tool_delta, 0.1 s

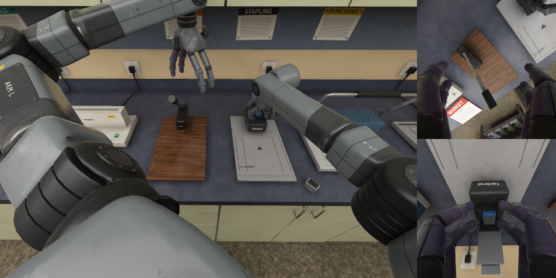R 247 524 647, 0 90 44, -100 0 1, 48, tips 22 -33 176, 22 34 176, -22 32 176, -22 -33 176. L -66 335 625, 0 100 0, 70 0 -71, 151, tips 22 88 176, 22 -88 176, -22 -88 176, -22 88 176. Camera 1547, 0 74 68, 100 0 0

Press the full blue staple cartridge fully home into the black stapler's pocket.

R498484495500500500499t500501500i500499500m500500500r500500500 L500501500
